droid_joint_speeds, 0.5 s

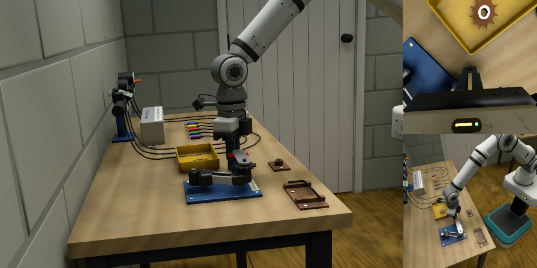R joints 6 50 84 0 46 -137, 682 -65 20, 0 -1 -100, -75 -66 0, 8. Torso joints 489. Camera 1099 828 352, -35 -91 -25, -93 37 -7

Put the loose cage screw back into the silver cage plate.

[0.00, -0.05, 0.01, 0.00, 0.01, 0.02, 1.00, 0.000]
